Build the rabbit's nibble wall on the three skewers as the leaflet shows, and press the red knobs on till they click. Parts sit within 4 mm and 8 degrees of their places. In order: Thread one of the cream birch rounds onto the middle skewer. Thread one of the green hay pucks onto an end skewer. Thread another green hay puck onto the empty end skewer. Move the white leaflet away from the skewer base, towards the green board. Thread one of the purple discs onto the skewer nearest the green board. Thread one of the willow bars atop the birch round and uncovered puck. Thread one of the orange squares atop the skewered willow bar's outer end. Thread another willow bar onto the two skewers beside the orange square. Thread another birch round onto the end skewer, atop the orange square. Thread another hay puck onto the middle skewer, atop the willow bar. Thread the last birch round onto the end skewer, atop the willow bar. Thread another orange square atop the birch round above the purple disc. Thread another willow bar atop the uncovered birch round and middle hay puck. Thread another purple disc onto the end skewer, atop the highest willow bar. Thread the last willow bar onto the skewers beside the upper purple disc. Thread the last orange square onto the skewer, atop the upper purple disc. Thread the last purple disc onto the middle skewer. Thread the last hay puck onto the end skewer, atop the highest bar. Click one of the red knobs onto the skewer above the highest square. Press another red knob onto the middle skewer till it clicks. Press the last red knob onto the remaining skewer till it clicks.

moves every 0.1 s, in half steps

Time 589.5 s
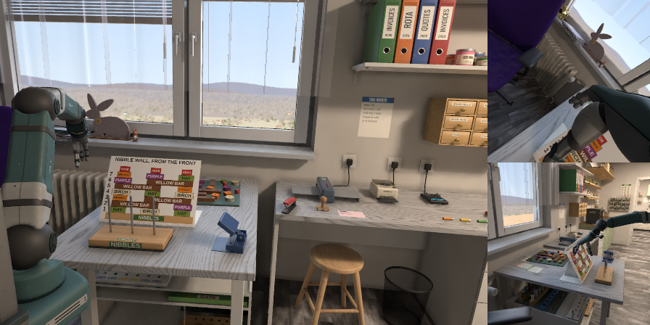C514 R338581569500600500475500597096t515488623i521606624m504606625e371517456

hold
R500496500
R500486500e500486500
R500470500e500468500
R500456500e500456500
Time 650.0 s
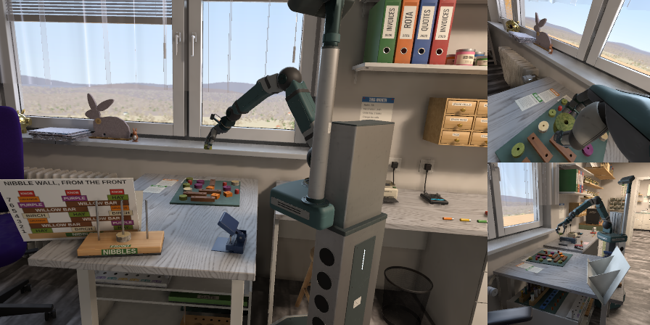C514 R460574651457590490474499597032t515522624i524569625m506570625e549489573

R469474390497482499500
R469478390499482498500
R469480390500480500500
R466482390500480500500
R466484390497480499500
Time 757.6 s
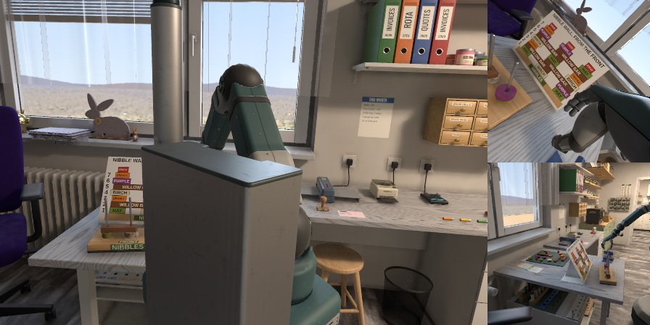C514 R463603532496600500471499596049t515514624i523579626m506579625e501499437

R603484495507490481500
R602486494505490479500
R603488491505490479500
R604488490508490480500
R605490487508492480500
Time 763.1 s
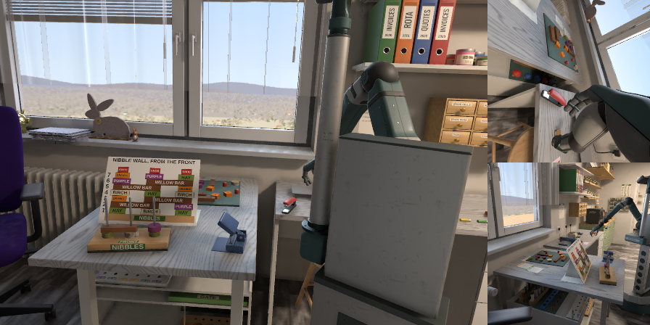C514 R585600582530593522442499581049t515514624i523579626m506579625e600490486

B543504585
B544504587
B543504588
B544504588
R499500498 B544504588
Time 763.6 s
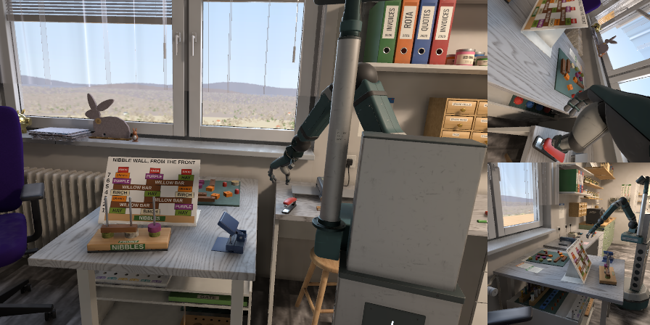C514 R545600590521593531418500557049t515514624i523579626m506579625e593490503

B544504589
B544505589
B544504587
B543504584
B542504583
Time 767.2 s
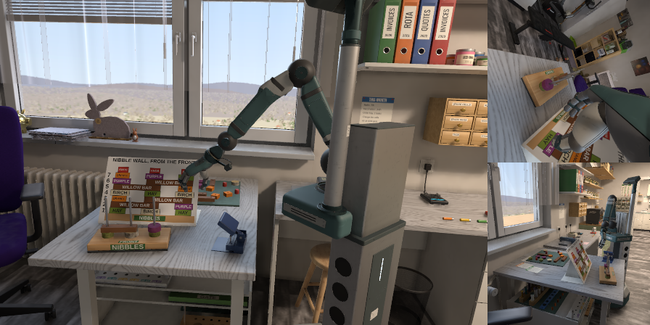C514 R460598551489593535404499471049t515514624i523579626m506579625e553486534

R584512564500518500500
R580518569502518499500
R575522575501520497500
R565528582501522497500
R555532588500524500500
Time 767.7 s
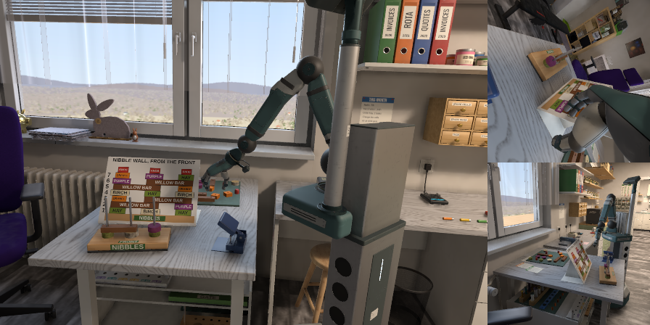C514 R478602566495593536401500486049t515514624i523579626m506579625e560483538

R539534597502524499500
R525536601502524499500
R510536604502522499500
R499536605502520499500
R488534607502518499500
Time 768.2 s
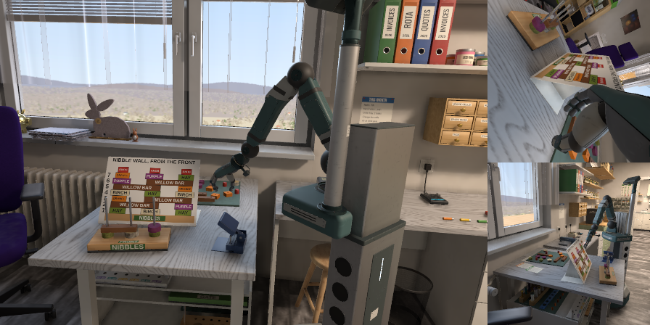C514 R485612592503593537400500508049t515514624i523579626m506579625e553488549

R482532606500516500500
R479532604501516502500
R477530602501514502500
R475530602503512501500
R472530601502510499500
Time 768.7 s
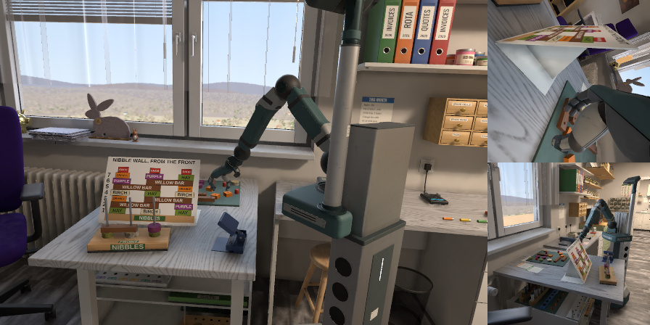C514 R479621618508593536402500522049t515514624i523579626m506579625e545499564

R472530601500510500500
R472530601501510502500
R471532600501510502500
R473534596501508502500
R478532578503506501500
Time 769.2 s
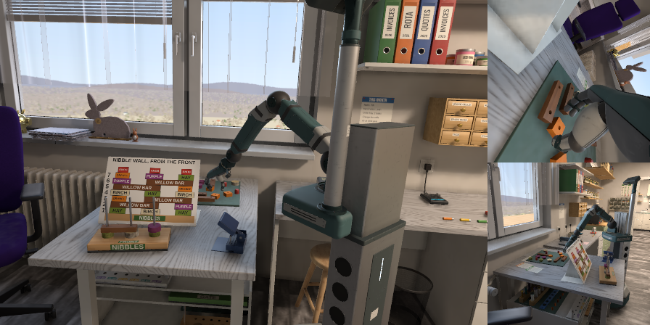C514 R473629643512593535405501531049t515514624i523579626m506579625e539515577

R484528559503504501500
R489520537
R493516519501502502500
R497510507
hold
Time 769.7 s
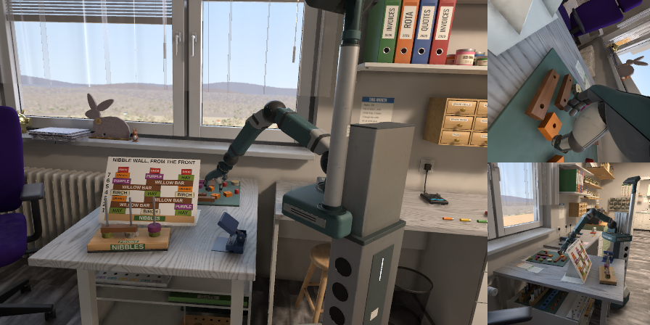C514 R470634652512593535406500533049t515514624i523579626m506579625e537523582

hold
R500500500
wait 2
R504522499t500505500i500495500m500496501
R507540500
R507542500t500505500i501495500m500495500
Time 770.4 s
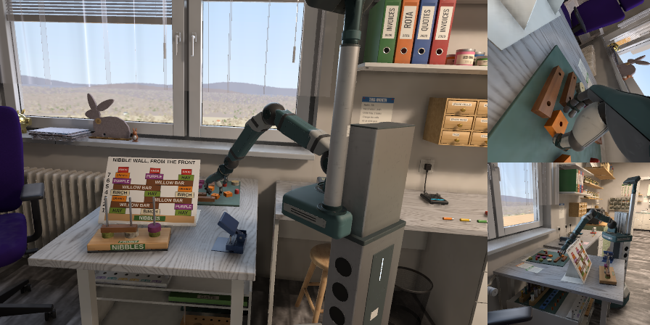C514 R471638652512593536406500533043t515517624i523576626m506576626e536526583

R503526501500500500500t500504500i500494500m500494500
R502514499t500504500i500494500m500494500
Rt500504500i500494500m500495500
Rt500502499i500498499m500499499
Rt501509498i500496498m500496498
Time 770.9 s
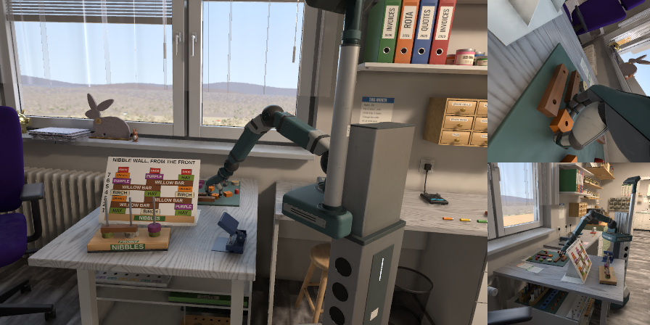C514 R471642652512593536406500533035t515520624i524570625m506571625e535528584

Rt501515497i499493498m500493497
R500500500t501517497i499492499m500492498
Ri499492499
R500498500
R500494500t502516496i499491498m499492497
R500484500
R500466500
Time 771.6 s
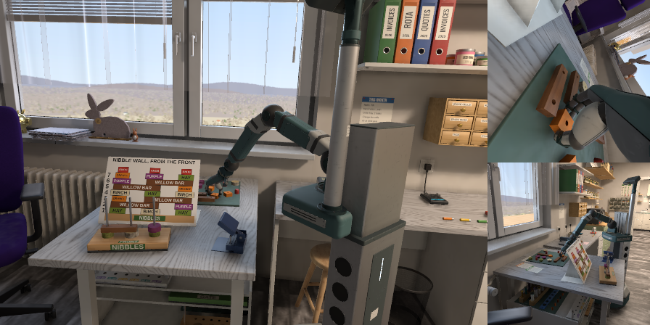C514 R471640652512593536406500533033t515522624i524570625m506570625e536527583

R499448498
R499424496
R497402492
R497390488500498500500
R496390483
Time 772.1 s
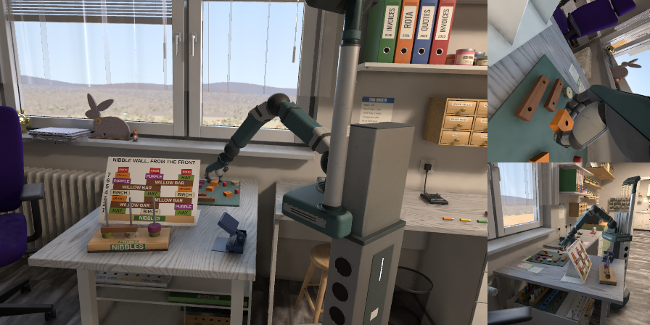C514 R471620650512593536405499532033t515522624i524570625m506570625e541513577

R494394477499496498500
R491394472499496498500
R488398465499494498500
R485400457500494500500
R482406449500492500500
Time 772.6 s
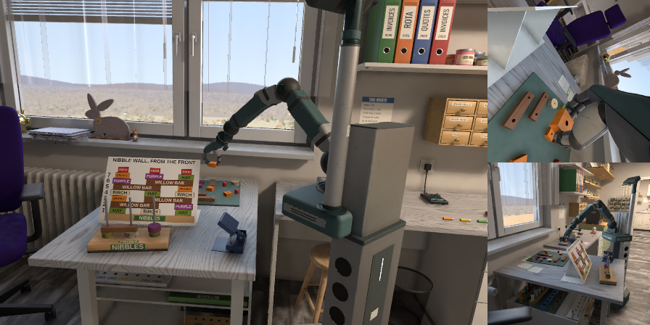C514 R468593642510593536404500528033t515522624i524570625m506570625e548499567

R480410441500490500500
R474418433499488498500
R469426426499486498500
R464436418500486500500
R459446412500484500500
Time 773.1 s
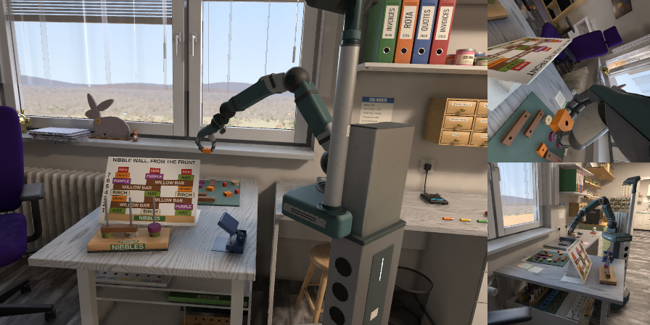C514 R461572625506593537401500517033t516522624i524570625m506570625e553490555

R453458409500482500500
R446470406500482500500t500516496m500493498
R442484407497482499500
R437492407500482500500
R434504410500480500500
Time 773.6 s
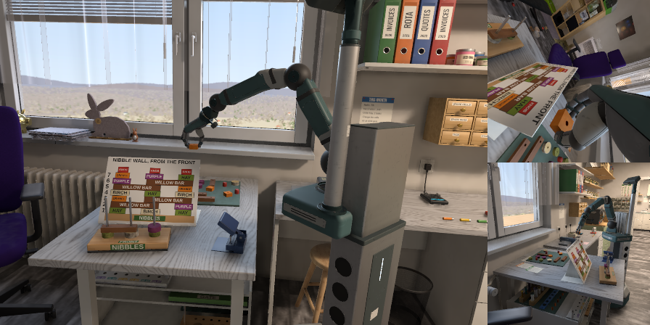C514 R447565602500593538400500501033t515522624i524570625m506570625e551489547

R429512410500480500500
R426518415500482500500
R425522418498484501500
R425528421498484501500
R424530423500484500500
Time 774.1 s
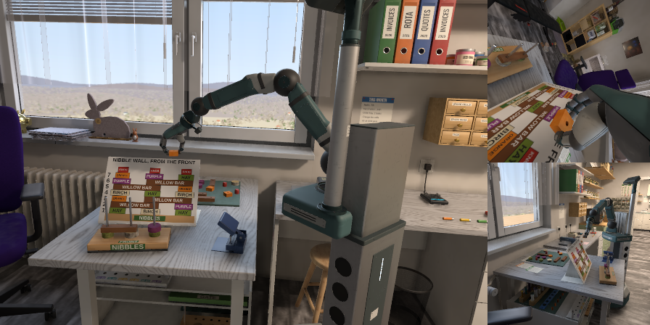C514 R428570581495593537401500485033t515522624i524570625m506570625e540495544

R423534426501484502500
R422538427499486503500
R423540429499488503500
R424542431500488500500
R425546432500488500500
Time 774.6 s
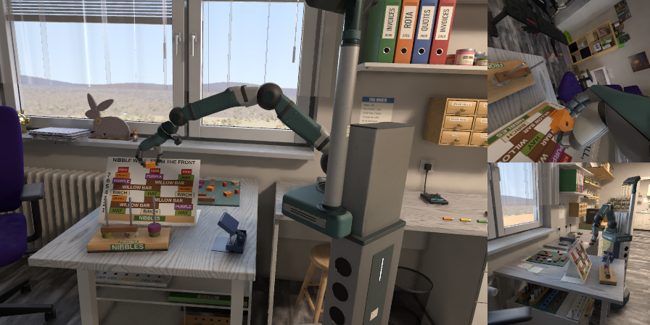C514 R408580563490593536404501473033t515522624i524569625m506570625e525508540

R427550436501488502500
R441550448499490503500
R458544463499494503500
R479526480
Rt502516497
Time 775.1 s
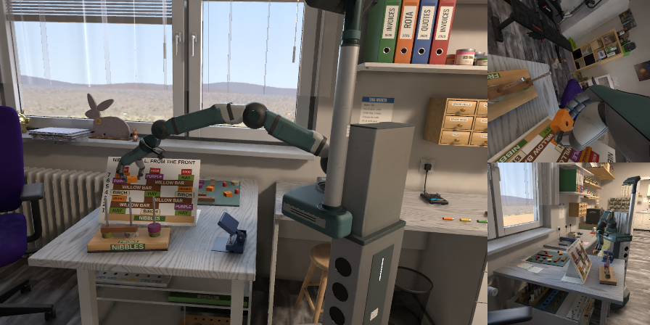C514 R395591552488593535406500466033t515522624i524569625m506570625e514524536

R501500497
hold
B501500501
B507500511
B517500528
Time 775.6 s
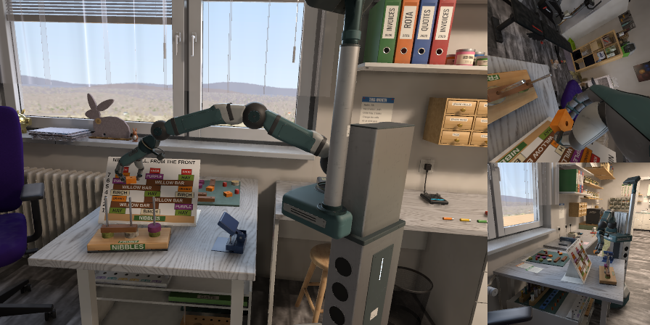C514 R394591549486593535407500464033t515522624i524569625m506570625e513524536

R498500497 B526501541
B531501542
B529500537
B521500525
B510499509
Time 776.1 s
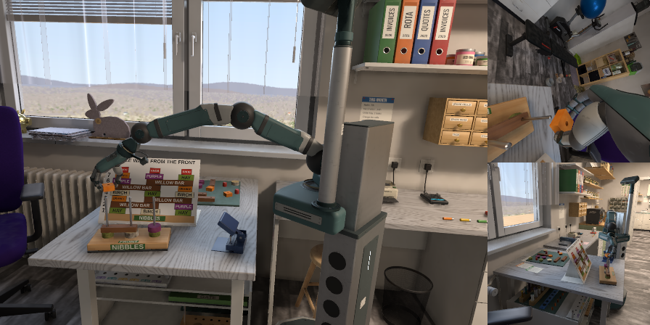C514 R382591525481593532413500450033t515522624i524570625m506570625e502524532

R503498501
hold
hold
hold
hold
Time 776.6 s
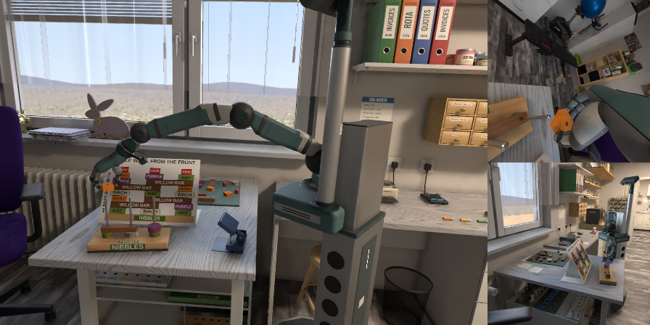C514 R382591526481593532413500450033t515522624i524570625m506570625e501524532

hold
hold
hold
hold
hold
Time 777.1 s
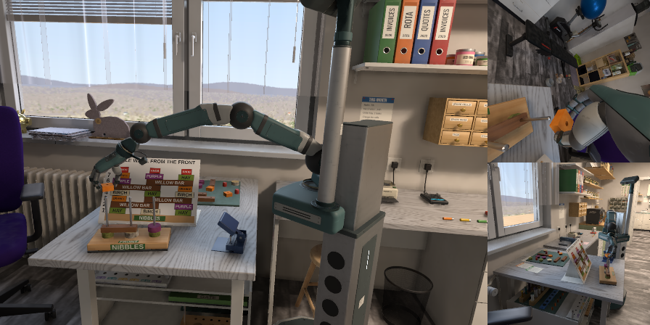C514 R382591526481593532413500450033t515522624i524570625m506570625e501524532

R499498496 B500500500
R500498490500498500500
R502504484
R500510483500496500500
R499514488
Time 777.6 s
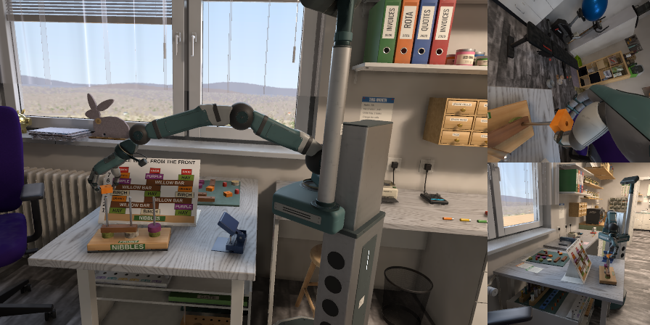C514 R382593523481593532414500448033t515522624i524570625m506570625e501525531

R498514494
R500510500
R500504500
hold
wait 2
R498506504499502498500
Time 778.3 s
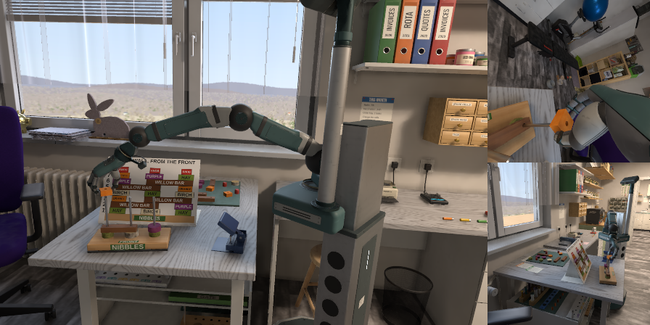C514 R381594522480593532414500448033t515522624i524570625m506570625e501526531

R496512505
R496514505499502498500
R499512503
R501510502
R500512500
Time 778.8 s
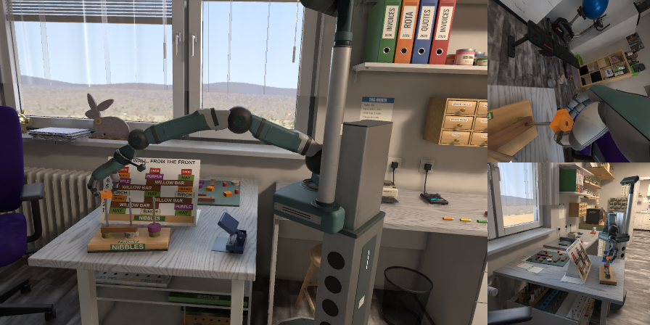C514 R381597523482593532414500449033t515522624i524570625m506570625e500528531

R500514500
R500514500
hold
hold
hold
hold
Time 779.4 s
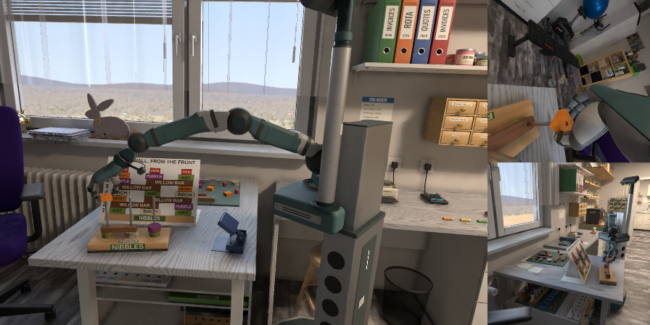C514 R381600523482593532414500449033t515522624i524570625m506570625e499529531

R502512499
R502524499501498502500
R502528499505492504500t503517496
R502522499512488507500
R504518499513484508500
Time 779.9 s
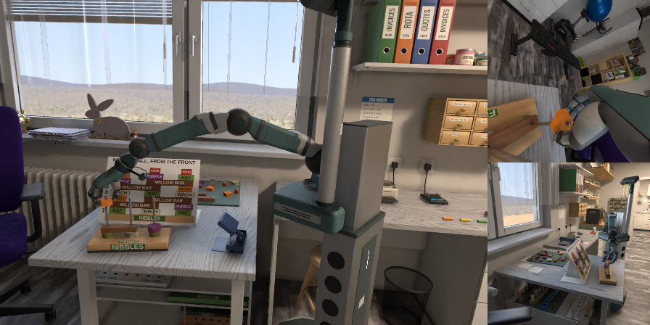C514 R381605523478591534416501445033t516522624i524570625m506570625e499530531

R503518498514484510500
R503520498512486511500
R503520498511488509500
R502520499509492506500
R502520499503496501500
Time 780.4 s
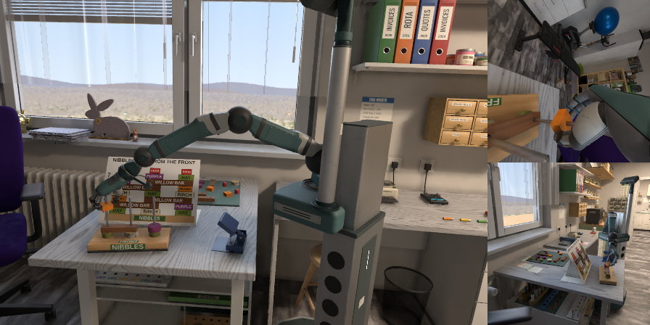C514 R381609523467585540423500436033t515522624i524570625m506570625e500528530

R498518501494508494500
R497516502486516490500
R498530504486516490500
R499546503490510492500
R500552500
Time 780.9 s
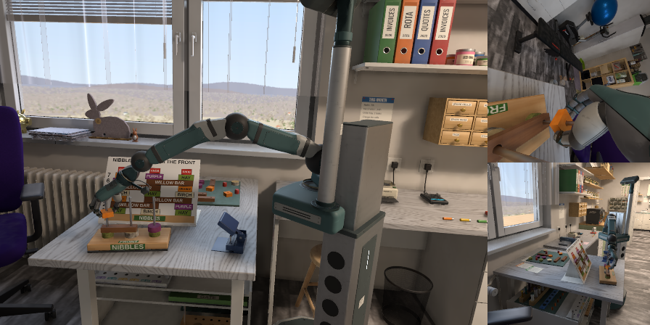C514 R381617523476590536418501443033t516522624i524570625m506570625e497535530

R500546500
R501536502500500500500t501517496m500493498
R501524502
R500516500
R500508500
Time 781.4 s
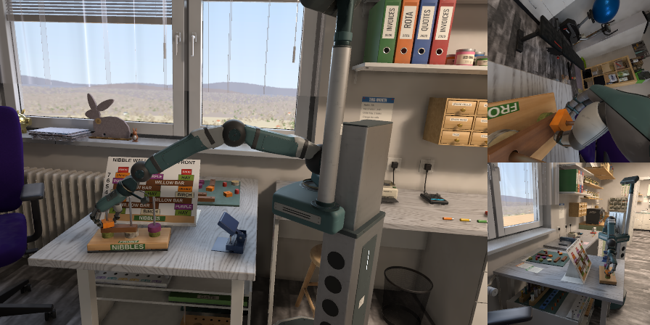C514 R381626523477591535417501444033t516522624i524570625m507570625e495540530

hold
hold
Rt500508498i500495499m500496499
Rt501500500i500499500m500499500
Rt500498500i500502500m500502500
Rt500496500i500505500m500505500
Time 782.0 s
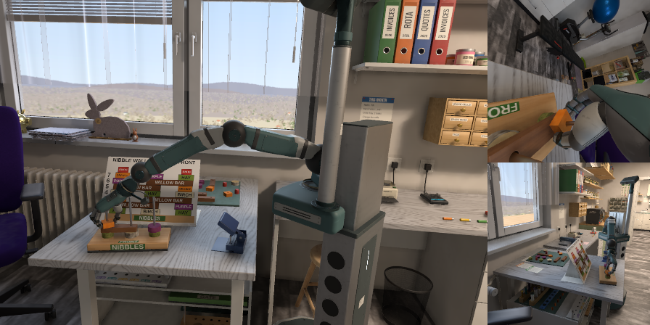C514 R381626523477591535417501444036t516520624i524571626m507571625e495540530

Rt500491500i500512500m500512500
Rt500489500i500512500m500512500
Rt500493500m500508500
Rt500498500i500503500
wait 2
R501500497
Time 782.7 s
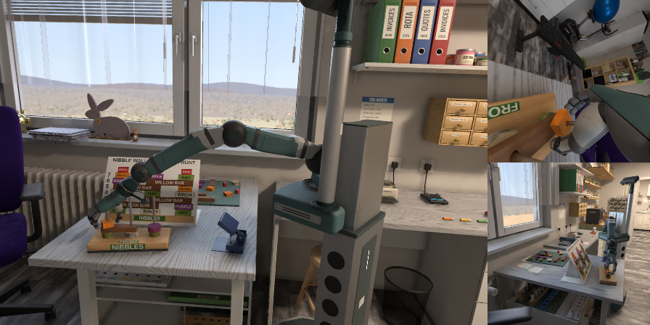C514 R381626523477591535417501444058t515510624i524584626m507584625e495540530

R503500493
R502500489
R502500489500498500500
R502502489
R502502489
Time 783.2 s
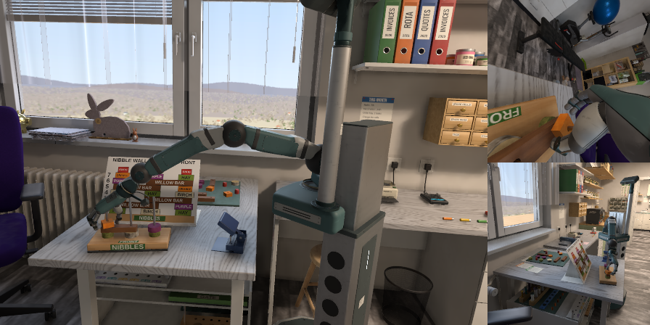C514 R381626520476591535418501443058t515510624i524584626m507584625e495540529

R501500487498498501500
R498500487
R497500488
R498500489500498500500
R499500491
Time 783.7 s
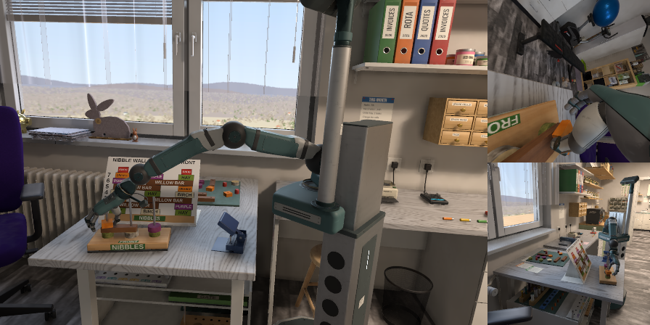C514 R381626517475591534419500442058t515510624i524584626m507584625e495541528

R500500493
R500500493
R500500493500498500500
R500500493
hold
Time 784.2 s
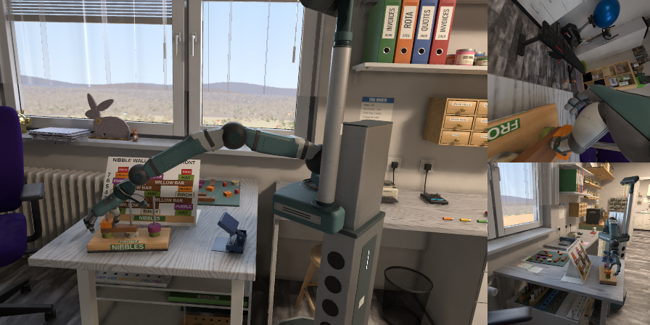C514 R381626516475591534419500441058t515510624i524584626m507584625e495542527

hold
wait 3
R503494501i500499500m500499500
R506488501
R505472504
R503452505500502500500
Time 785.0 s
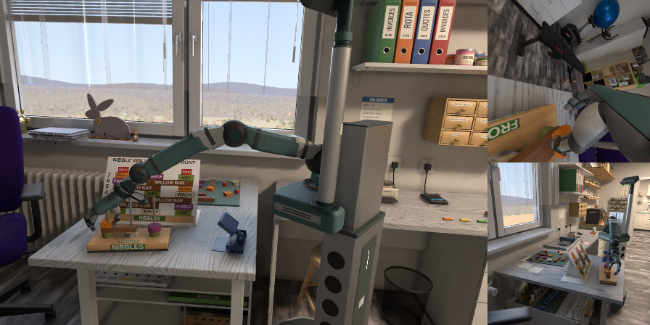C514 R381624516475591534419500441057t515510624i524583626m507583625e496539527

R502424511499504498500
R504404517499506498500
R505394525496508498500
R508396533495510496500
R510400547494514494500
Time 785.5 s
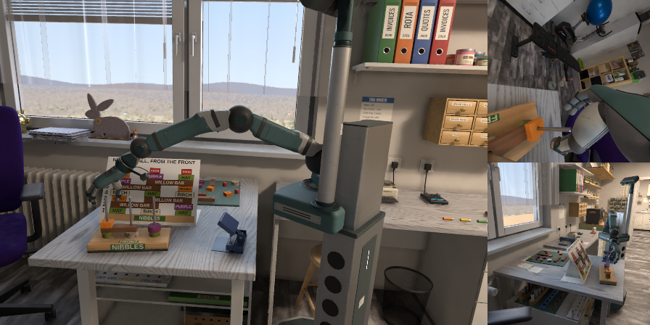C514 R383600520478592533416500446057t515510624i524583626m507583625e501526530

R512406557492518496500
R516412566491522494500
R519420571488524493500
R521428580488526493500
R523434588487528495500
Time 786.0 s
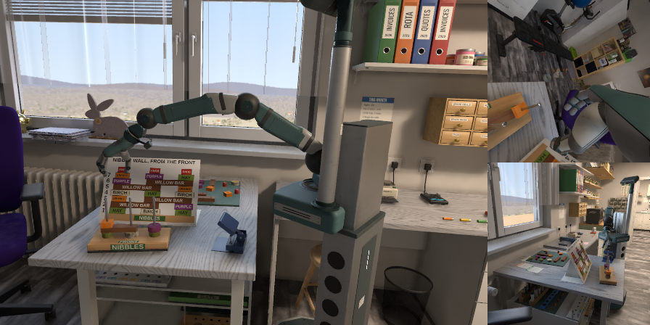C514 R387579537489595528407500463057t515510624i524583626m507583625e506515537

R526442591487530495500
R528450592485532496500
R530460594486534497500
R531466592486534497500
R532472590484534498500
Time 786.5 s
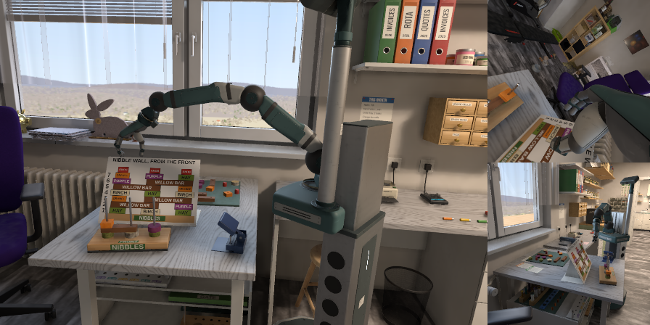C514 R395567560498599517400500491057t515510624i524583626m507583625e512508546

R533478589486534500500
R535484587486532500500
R537486586486532500500
R537492586487534502500
R538496585487534502500
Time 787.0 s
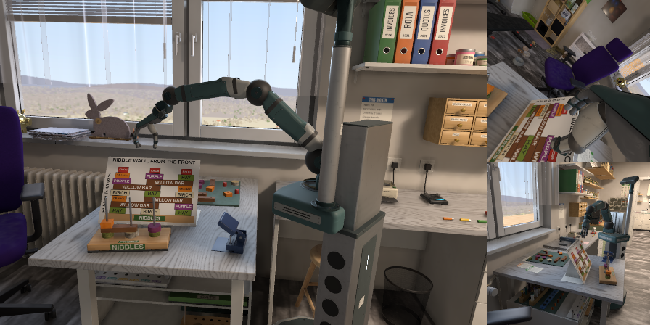C514 R404562581501600504402500521057t515510624i524583626m507583625e518503553

R540500584486534505500
R541502581486534505500
R543508582487534506500
R543510582489532505500
R545514581489532505500
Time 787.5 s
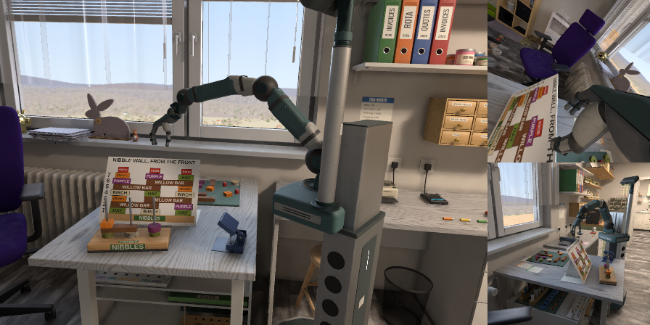C514 R414564601495600492413500550057t515510624i524583626m507583625e524500560

R545518581488534508500
R548524581490534510500
R549528580490534510500
R551534579490534510500
R553538578491534511500
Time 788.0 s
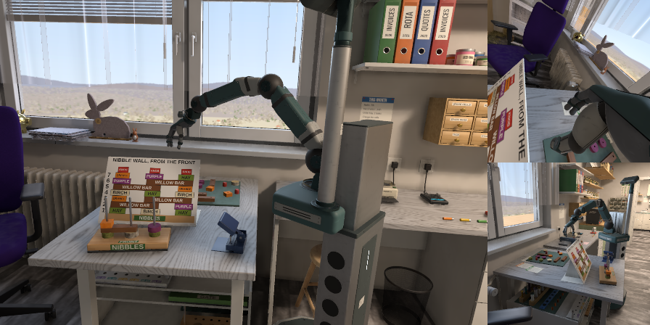C514 R426570620484598485432500573057t515510624i524583626m507583625e530498566

R556544578491532511500
R556552578492532513500
R554562577493532512500
R555568574493530512500
R552574566495528511500
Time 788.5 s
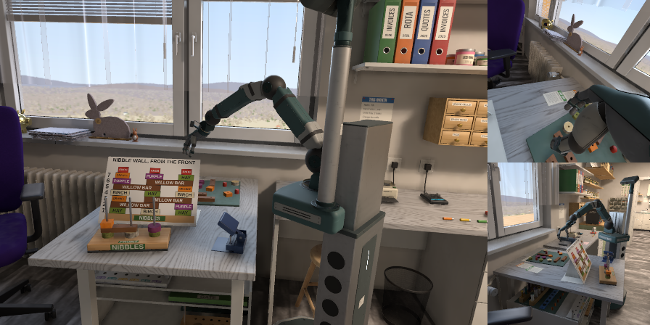C514 R438584639469594485456500590057t515510624i524583626m507583625e533499573

R550580560496526512500
R546588553498522511500
R541592550497520509500
R536596543498516508500
R531600535497514507500
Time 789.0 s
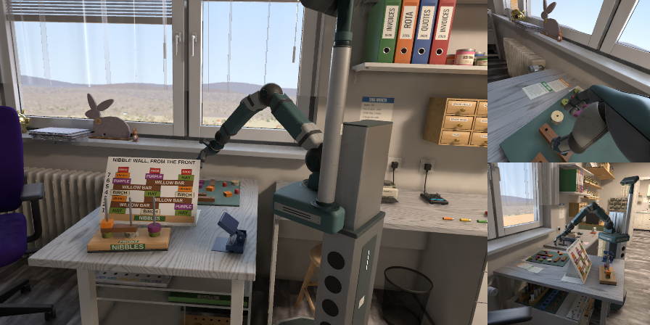C514 R449607653458590489474500597057t515510624i524583626m507583625e531507583

R525604526499510506500
R516602520501508504500
R511588512
R507568507
R505542504500502500500
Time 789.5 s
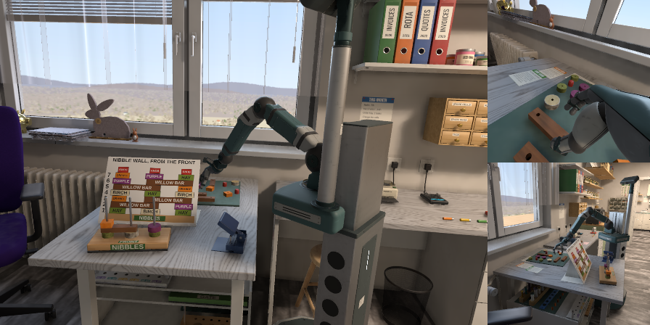C514 R452630657454589491480500598057t515510624i524583626m507583625e526521591

R502526503
R503514501
hold
R500500500
hold
hold
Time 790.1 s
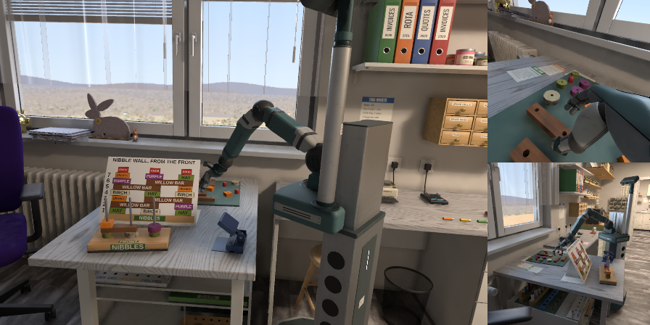C514 R453634657454588491480500598057t515510624i524583626m507583625e526523592

hold
R505504497t500505500i500495500m500495500
R508508494
R508510494t500505500i500495500m500495500
R503510498t500504500i500495500m500495500
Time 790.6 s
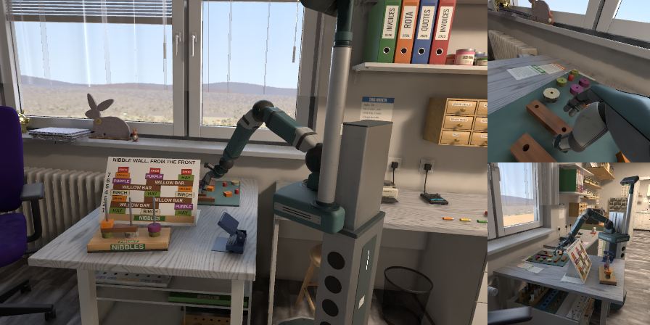C514 R454636656454588491480500598047t515515624i524577626m507577626e526523592

R500518500t500504500i500494500m500494500
R500526500t500504500i500494500m500494500
R500526500t500504500i500494500m500494500
R500522500t500504500i500494500m500494500
R500514500t500504500i500494500m500494500
